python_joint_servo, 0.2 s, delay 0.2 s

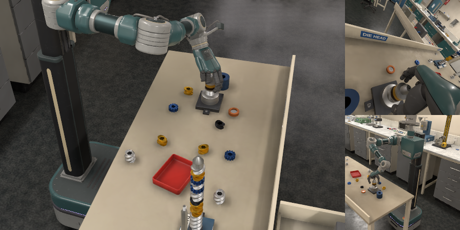R joints 91 12 -112 98 -120 93 -46, 526 22 876, 1 1 -100, 73 -68 0, 64, tips 15 7 124, 23 86 126, 6 86 125, -10 40 66, -21 39 60. Torso joints 691. Base. Camera 852 -1352 1919, -25 72 -65, 95 32 -1
arm.servo_j([1.588, 0.201, -1.948, 1.708, -2.099, 1.628, -0.796])
arm.gripper.move(0.064)
arm.move_thumb(0.015, 0.007, 0.124)
arm.move_index(0.023, 0.086, 0.126)
arm.move_middle(0.006, 0.086, 0.125)
arm.move_ring(-0.010, 0.040, 0.066)
arm.move_little(-0.021, 0.039, 0.060)
torso.move(0.691)
base.move(0.000, 0.000, 0.000)

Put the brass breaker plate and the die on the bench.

arm.servo_j([1.590, 0.202, -1.947, 1.715, -2.097, 1.631, -0.793])
arm.gripper.move(0.055)
arm.move_thumb(0.015, 0.012, 0.124)
arm.move_index(0.023, 0.083, 0.126)
arm.move_middle(0.006, 0.081, 0.125)
arm.move_little(-0.021, 0.039, 0.059)
